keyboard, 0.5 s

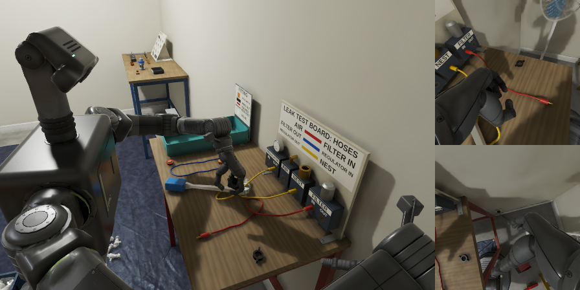R 260 496 317, -41 72 56, 79 59 -18, 96, tips 15 -12 123, 21 106 124, 4 106 125, -13 107 122, -28 104 102. L 25 584 677, -32 89 -33, -88 -14 45, 8, tips 18 -31 107, 18 -64 108, 6 -43 74, -10 -40 66, -21 -39 59. Base. Camera 1549, 0 51 86, 100 0 0

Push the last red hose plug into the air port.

L> a30 f49 s52 k5 e30 l4
